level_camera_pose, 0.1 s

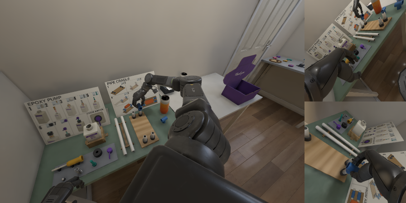R -97 576 583, -1 100 -1, -90 -1 -43, 21, tips 15 30 124, 23 66 125, 6 66 125, -10 42 56, -22 42 51. L -304 567 66, 0 99 17, -1 17 -98, 35, tips 15 -22 124, 24 -72 126, 6 -72 125, -10 -40 66, -21 -39 59. Base. Head -59 42. Camera 705, 0 67 74, 100 0 0
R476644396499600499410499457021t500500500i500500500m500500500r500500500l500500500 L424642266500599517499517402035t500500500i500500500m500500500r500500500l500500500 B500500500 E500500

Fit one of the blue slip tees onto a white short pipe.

R476646396499600499410499457007t504536484i498481493m499481492l501499501 Lt500501500r500500499l500500499
